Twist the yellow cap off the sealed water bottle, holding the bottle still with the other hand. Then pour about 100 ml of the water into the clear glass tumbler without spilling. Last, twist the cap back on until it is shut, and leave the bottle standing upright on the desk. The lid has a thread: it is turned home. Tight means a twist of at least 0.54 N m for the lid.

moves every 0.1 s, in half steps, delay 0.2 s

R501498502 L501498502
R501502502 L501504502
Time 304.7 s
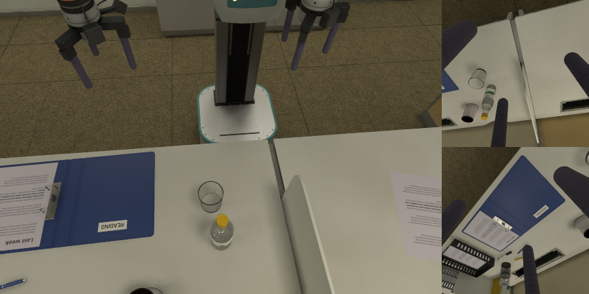C559 R430618381500600500600500509116e483533462 L555620398500600500600500509116e616535474

R502514504e499520494 L502516504e499520494
R502530504e498536496 L502530504e498536496
R501542502e497546495 L501542502e497544495
R501548502e498546492 L501548502e498546492
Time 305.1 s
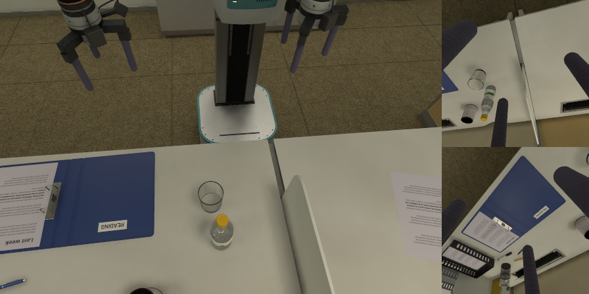C559 R430621381500600500600500509116e483534462 L555623398500600500600500509116e616536473

R501546502e499544494 L502546504e499544494
R502538504e500542496 L502540504e498542496
R502534504e500542496 L501536502e497542495
R502536504e497542495 L499536503e499544494
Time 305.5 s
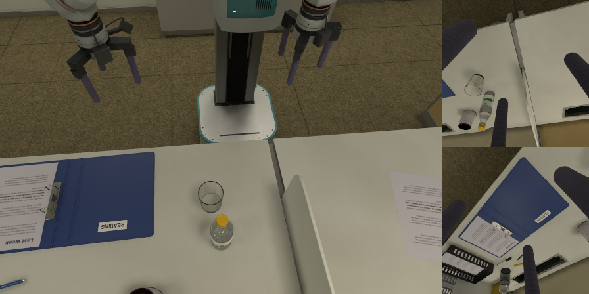C559 R430632380500600500600500509116e483544461 L555633398500600500600500508116e616546473

R501536502e497544495 L499536503e499542494
R501536502e497542495 L501536502e498542496
R501528502e498542496 L501528502e499540498
R501512502e499528498 L502514504e499528498
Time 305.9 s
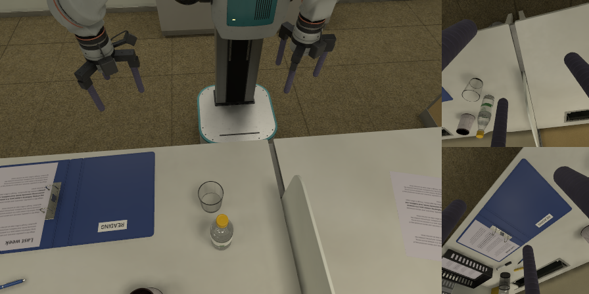C559 R430640381500600500600500509116e483552461 L555642398500600500600500509116e616555473

hold
hold
hold
hold
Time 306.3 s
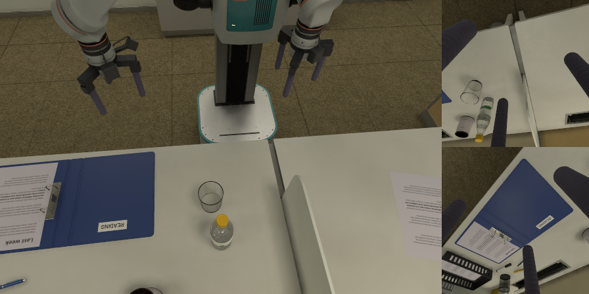C559 R430643381500600500600500508116e482558462 L555645398500600500600500509116e616560474

R505502497504508498494 L497500499500508500460
R512504492506516495500 L490498498500518500460
R516506488512522492500 L485496496500526500460
R519508484515528490500 L482496495500532500500
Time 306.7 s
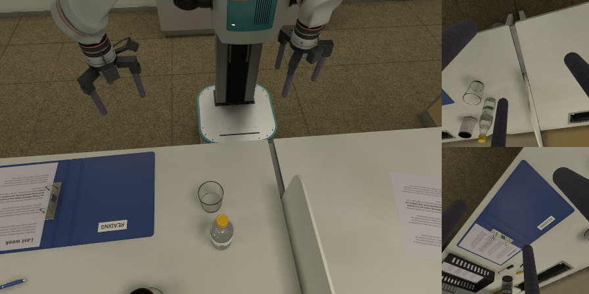C559 R431643380501600502600499504110e482558461 L554645398500600500600500504116e616560473

R522508480515532490500 L479496494500536500460
R523508480513532489500 L479498494500536500481
R524506481513532489500 L482496495498536501500e502522472
R524506481514532488500 L482496495498536501500e504524471
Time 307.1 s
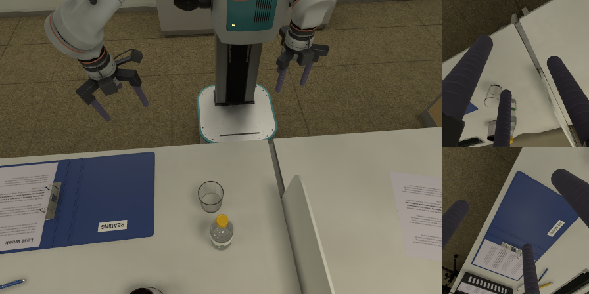C559 R435645376510599512598493482110e478563454 L550644396500600500598500479071e615563469

R523506480514532488500 L482496495501536502500
R523506478514532488500 L479496494500536500500
R523506480514532488500 L479496494500536500500
R524506481514532488500 L480496496500536500500
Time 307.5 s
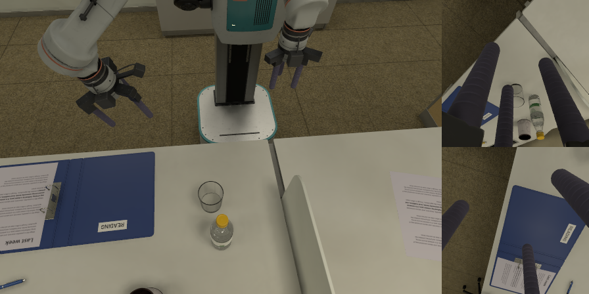C559 R440647371521596519590488457110e471568447 L546644395500600500588500453056e615567464

R524506481515532490500 L482498495500534500500
R525506479515532490500 L482496495498534501500e496522473
R524506477514532488500 L482498495499536503500
R524506477513532489500 L482498495501536502500
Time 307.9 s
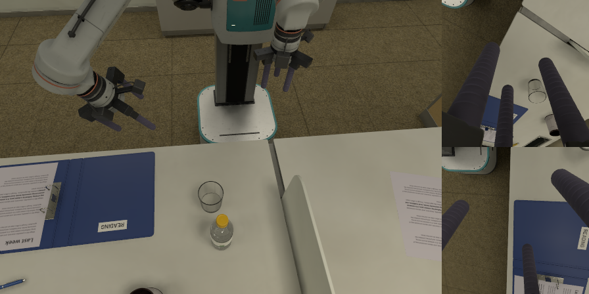C559 R445649366534591523575489435110e463574441 L541643393501600500572500430056e613569460

R524504477513532489500 L480498496500536500500
R525504479514532488500e475536477 L480498496500536500500
R523506480514532488500e478536477 L482500495500536500500
R526506476514532488500 L481500494500536500500
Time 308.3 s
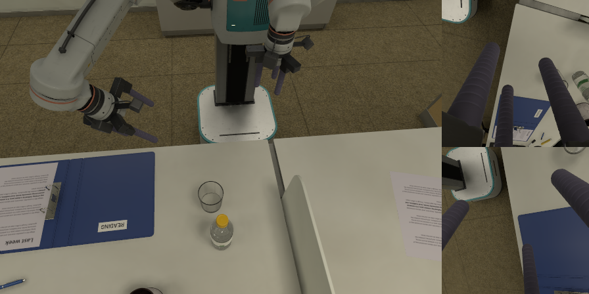C559 R450650360547585523556491418110e457580437 L536643391500600500549500413056e612573455

R524504477515532490500 L482502495498534501500
R524504477513532491500 L480502496498534501500e489526474
R524506477513532489500 L482500495500536500500e487528473
R526504476514532488500 L482502495500536500500e484526477
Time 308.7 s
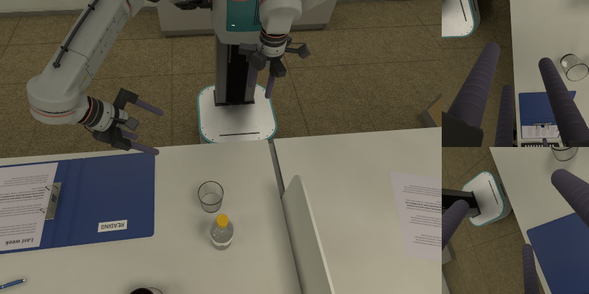C559 R455652354559579520534499406110e452586434 L532644389500600500524500403056e610577451

R523506475514532488500 L482502495500536500500e485524478
R522510476514532488500 L482500495500536500500e483524479
R523510475513532489500 L482500495498536501500e483524479
R523512475513532491500 L480502496498536501500e483526479
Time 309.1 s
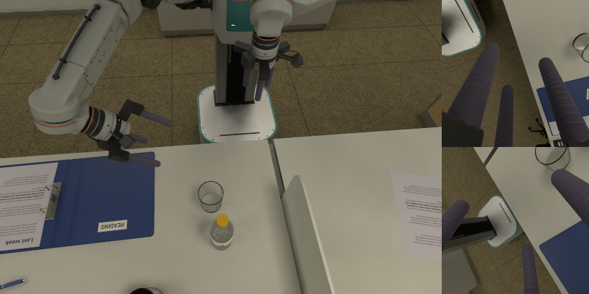C559 R460654348569571513510508401110e450590432 L527644388501600501496501400056e607582446

R523512475515532490500 L482502495500536500500
R523514473514532488500 L482502495500534500500
R521516474513532489500 L479504494500534500500
R521516474513532489500 L481502494501536502500
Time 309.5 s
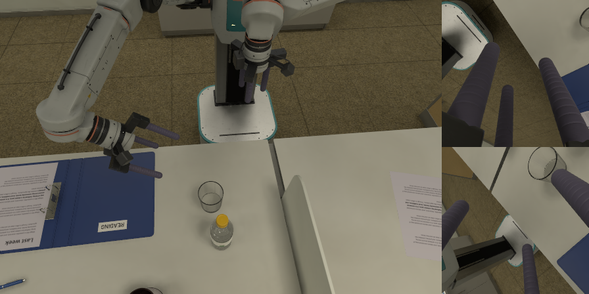C559 R465657342576565503487520403110e449592431 L523645386501600500468501405056e604586443

R523518473513532491500 L482504495499536503500
R523520473515532490500e514512488 L482504495498536501500e481530485
R521520474514532488500e517512489 L482504495500536500500e478532482
R519522475513532491500 L482506495500536500500e476528483
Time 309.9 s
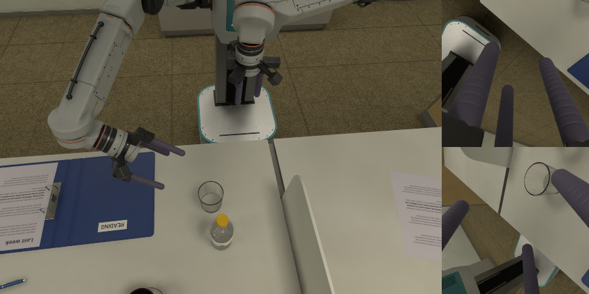C559 R470662335580559491466532412110e450593430 L518646384500600500444500417056e600591440

R521520474513532491500 L480508496498536501500e477526485
R520518472514532488500 L482506495498536501500e478528486
R518520473514532488500 L482506495500536500500e473528486
R518522473513532491500 L480506496500534500500e471526487
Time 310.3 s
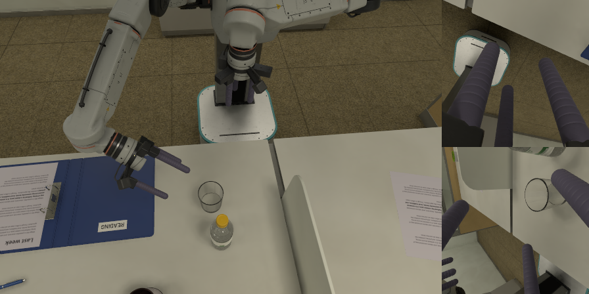C559 R474667329581554477449545427110e454593429 L514648383500600500423500437056e596596436

R518520473513532491500 L482506495498534501500e474526488
R519520475515532490500 L482504495498536501500e475528490
R519520475515532490500 L482506495500536500500
R518520473513532491500 L482506495500536500500
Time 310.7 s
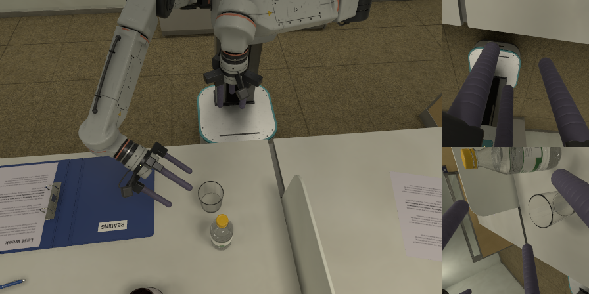C559 R478673322578551464438558447110e458594428 L509649381500600500408500460056e591601434

R518522473513532491500 L482506495498536501500
R518520473514532488500 L482504495498534501500
R516520474515532490500 L487504497500526500500
R515522477513530491500 L491502500500518500500
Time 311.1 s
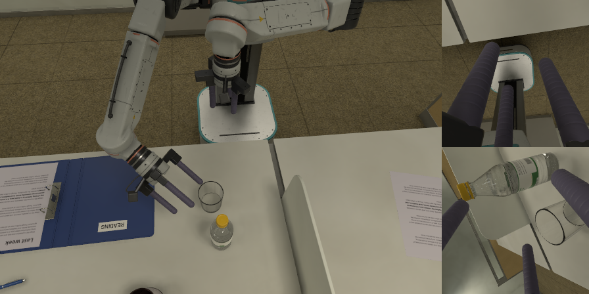C559 R482678316571550452432568471110e463594428 L504651379500600500401500487056e586605432

R514516482510524493500e527512491 L496500502
R510510488506518495500 L501498502498502501500
R506502495 Le496512495
hold
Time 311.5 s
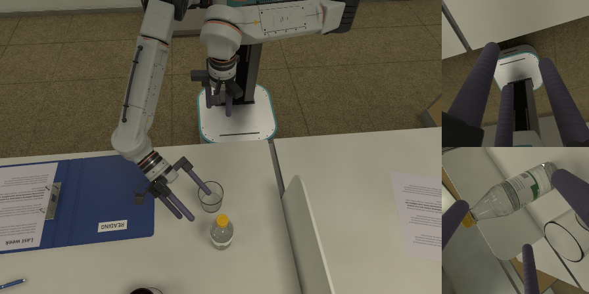C559 R484682311564551443433574491110e468595427 L502652379501600500400501498056e583607432

hold
hold
L504498503
hold
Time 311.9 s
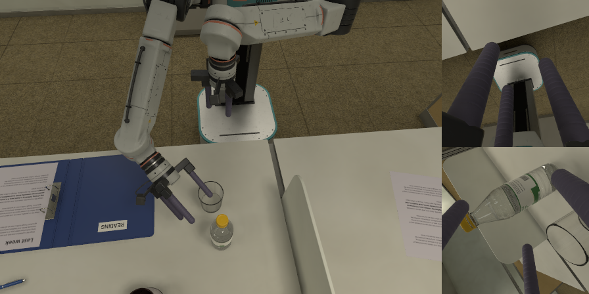C559 R485683310563551442434574493110e469595426 L502652379500600500400500499056e583608431

R504496503
R504494505
hold
hold
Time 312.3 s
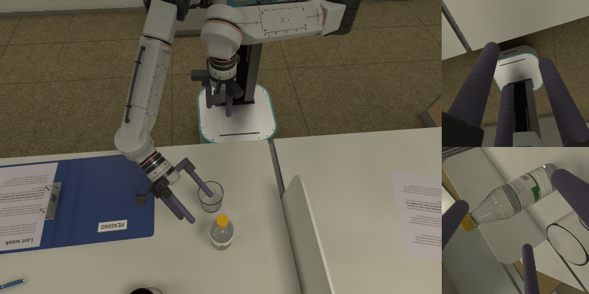C559 R485683310563551442433574493110e469595426 L503652379500600500400500498056e583608431

hold
R514508493
R526520480
R537532471501502502500
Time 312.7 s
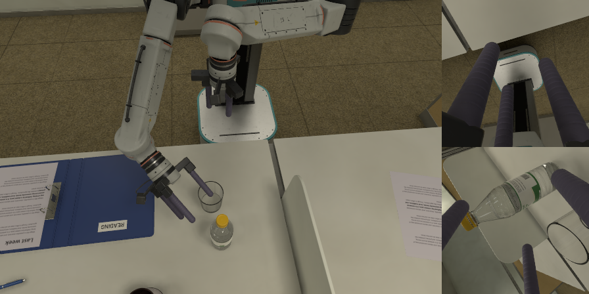C559 R485682310563551441433574493110e469594427 L503652379500600500400500498056e583608431

R546542462
R553546458
R550546457e523584473
R549542458e521590474
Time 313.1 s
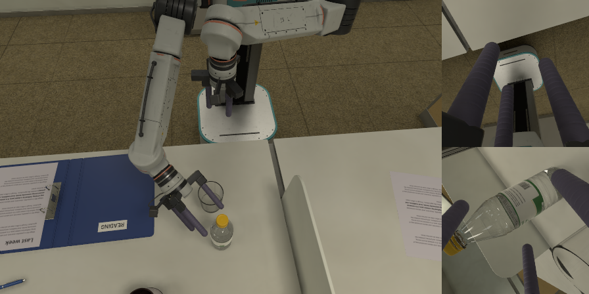C559 R494691303562552442433574494110e472603423 L503652379500600500400500498056e583608431

R548540461e517590480
R535530472500502500500
R525520483
R512506492
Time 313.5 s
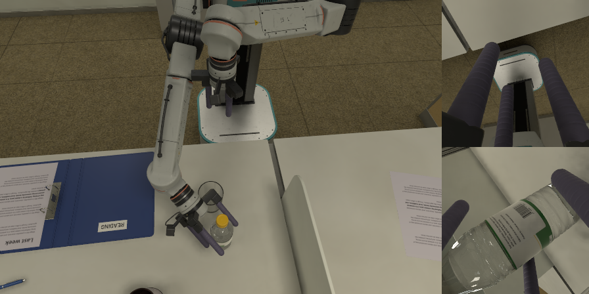C559 R504701293563552442433574494110e477620418 L503652379500600500400500498056e583608431

hold
hold
hold
hold
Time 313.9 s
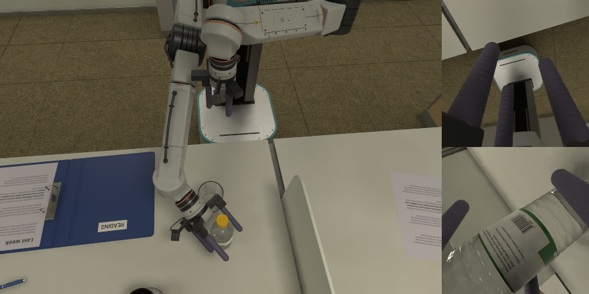C559 R506703291562552442433574495110e477626417 L503652379500600500400500498056e583608431

hold
hold
R500498504
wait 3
R502496504500500500460
R502496504500500500460
R500496504500500500460
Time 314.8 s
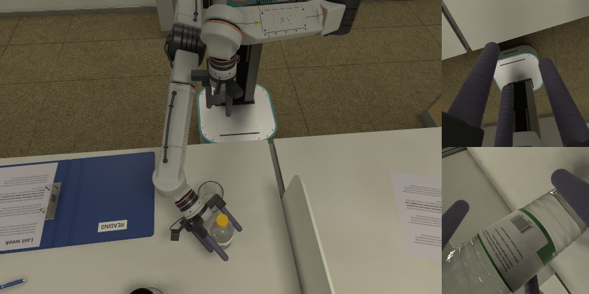C559 R506703291562552441433574495110e477626417 L503652379500600500400500498056e583608431

hold
R502496504500500500471
hold
hold
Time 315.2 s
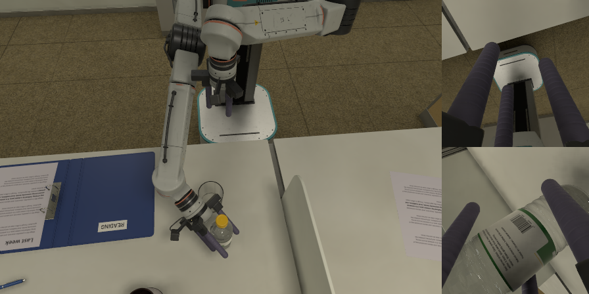C559 R506703291562552442433574495084e477626417 L503652379500600500400500498056e583608431

hold
hold
hold
hold
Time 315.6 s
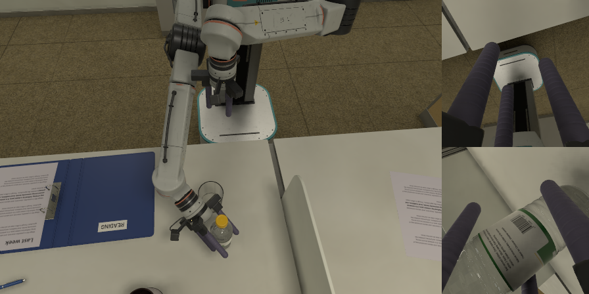C559 R506703291562552441433574495083e477626417 L503652379500600500400500498056e583608431

hold
R504498505
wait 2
R490484507500498500500
R473472509
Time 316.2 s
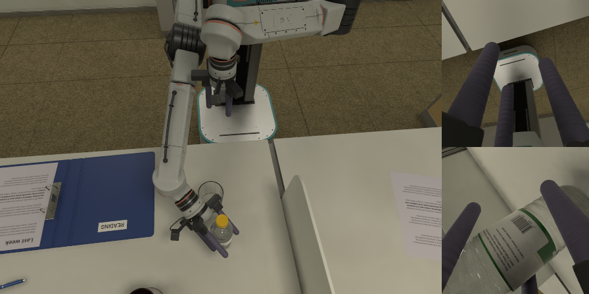C559 R506703291562552441433574495082e477626417 L502652379500600500400500498056e583608431

R442472513500496500500
R415482522500494500500 L500496504500502500500
R400490527499494498500e439512499 L500498504500514500500
R402492532500492500500e443512501 L502498504500528500500
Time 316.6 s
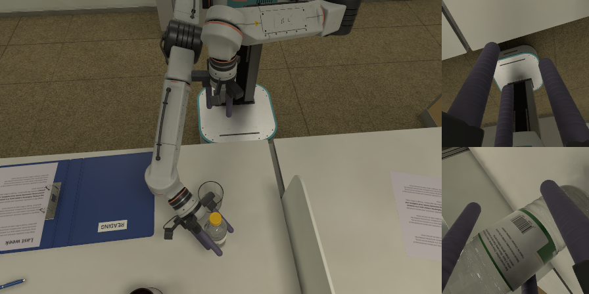C559 R500700292563553443433574494082e474623417 L503652379500600500400500498056e583608431

R415496549500492500500e452494506 L505498502500546500500
R426494567500492500500 L504498503500562500500
R447494582500492500500 L503498505500568500500
R463492592501494502500 L502496504500570500500e488534495
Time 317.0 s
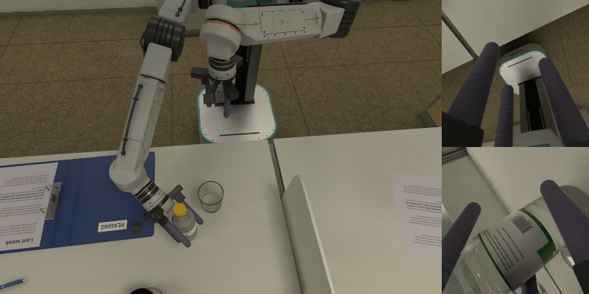C559 R478700299566552446434574490082e461620418 L502652378500600500402500520056e583611431

R478494600503494501500 L502498504500572500500
R491494605502492499500e490446521 L504500503500572500500
R511496604500490500500e503450521 L504498503498572501500
R533496600501490502500e510452520 L504498503498570501500
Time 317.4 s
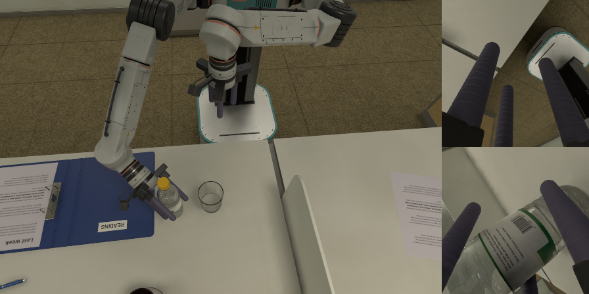C559 R468700318568552449434574487082e455605423 L502652379500600500426500568056e582617429

R556496591503492501500e524456517 L502498504500544500500
R571494581502494499500e534462515 L502498504500516500500
R579496575500494500500e537466515
R581496574501492502500e538470515
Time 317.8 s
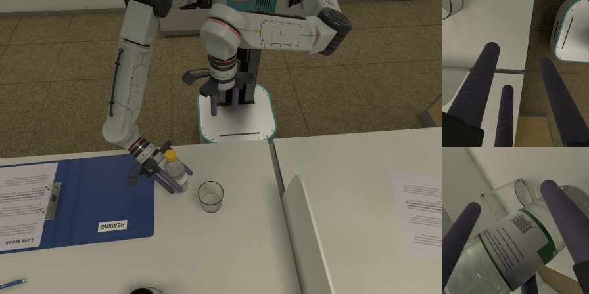C559 R474700340571552452435574483082e458592429 L502652379500600500465500594056e581622428

R581496574503492501500e538472515
R580496572502494499500e537476513
R578496573500494500500e536478514
R575496570500494500500e534480515
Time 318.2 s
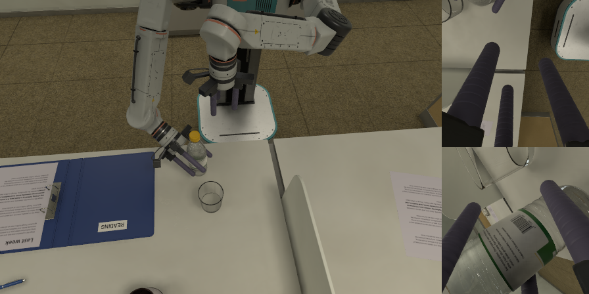C559 R490699356573552456435574480082e466583434 L503652379500600500466500594056e581622428

R560496555502494499500e529488510
R542496540
R521496521
R507496510500498500500
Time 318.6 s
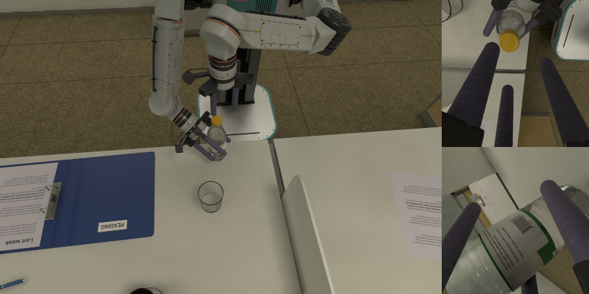C559 R506700370575552458436574478082e474578438 L503652379500600500466500594056e580622428

R502496504
hold
R501496502
hold
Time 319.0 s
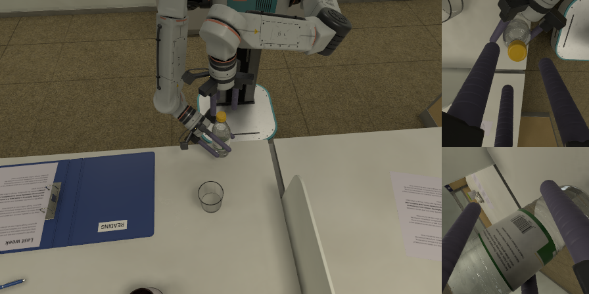C559 R508700372575552459437574477082e475577438 L502652379500600500466500594056e580622428

L504496503
R500496500 L505494506
hold
hold
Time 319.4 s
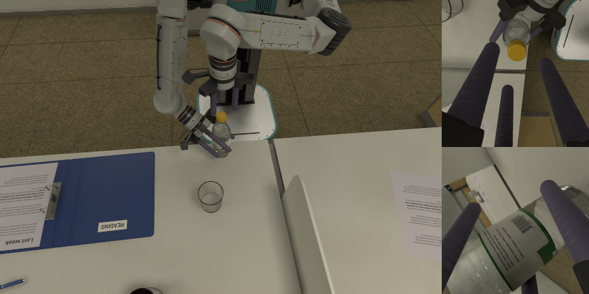C559 R508700372575552460437574477082e475577438 L503652379500600500466500594056e581622428

hold
L502514504
L502532504e505516496
L501548502
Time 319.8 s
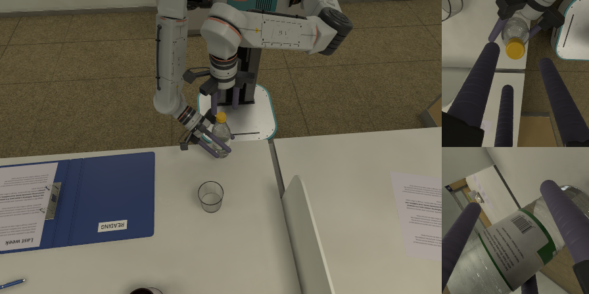C559 R508700372575552459437574477082e475577438 L503651379500600500466500594056e581622428

L501554502
L502548504
L502530504
L502512504
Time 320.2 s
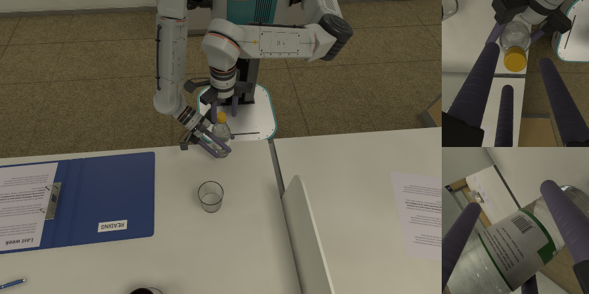C559 R508700372575552459437574477082e475577438 L503662379500600500466500594056e583628427

hold
hold
L504498503500500500462
hold
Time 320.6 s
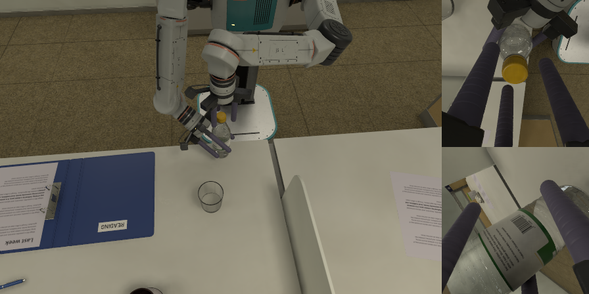C559 R508700372575552459437574477082e475577438 L503666379500600500466500594056e584630427

hold
hold
hold
hold
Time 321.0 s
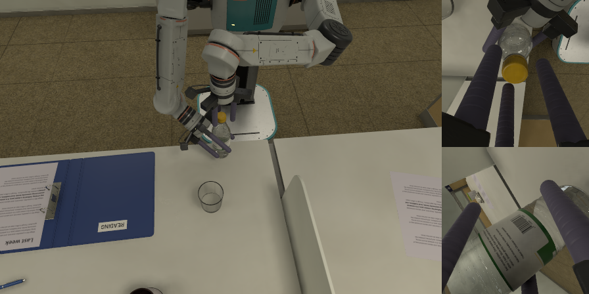C559 R508700372575552459437574477082e475577438 L503666379500600500466500594037e584631427

hold
hold
L501498502500486500500
L501498502500470500500
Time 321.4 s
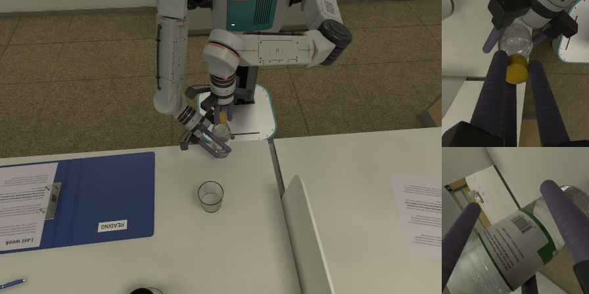C559 R508700372575552459437574476082e475577438 L503666379500600500466500594031e584631427

R501496502502502499500 L502496504500450500500e501488502
L504496503500434500500
L504496503500416500500
L504494503500404500500e507462505
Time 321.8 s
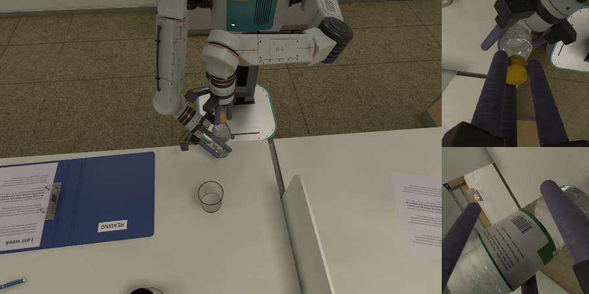C559 R509700372576552462437574475082e475578438 L503666379500600500449500586030e584629427

L504496503500400500500
L502496504499404498500e499464507
L502496504499404498500
L504496503499406498500e497466508
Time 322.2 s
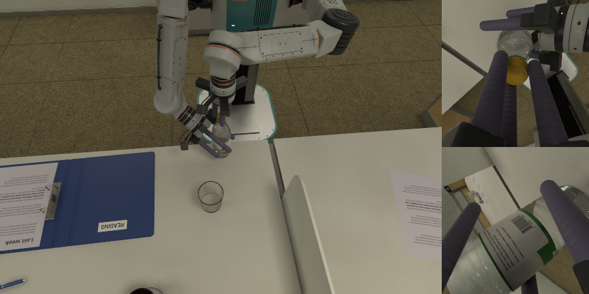C559 R509700372575552459436574477082e475577438 L503666379499600500406499535030e586620428

L504496505500406500500
L504496505500406500500e494464510
L504494505501404497500
L502496504502404499500e486466512
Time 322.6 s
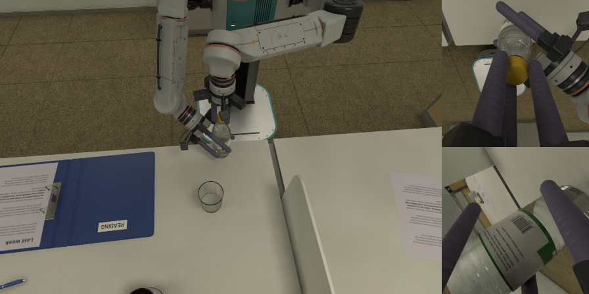C559 R508700372575552459436574477082e475577438 L502666379499600500406499465030e587612430

L502496504502406499500
L504496505502406499500e485468514
R501494502 L504494505502406499500
L503494505502406499500e483470515
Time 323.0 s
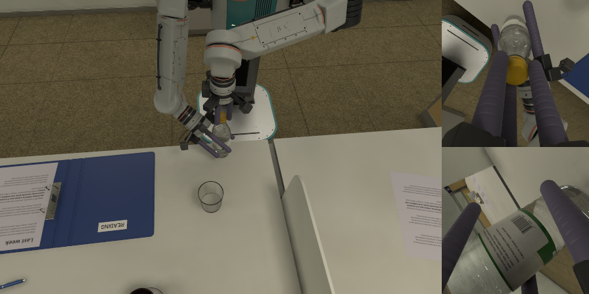C559 R508700372575552459436574478082e475577438 L503666379500600500454499411030e586603433

L503494505502406499500
L503496505502406499500e479474517
L503496505502406499500
L503496505500406500500e477476516
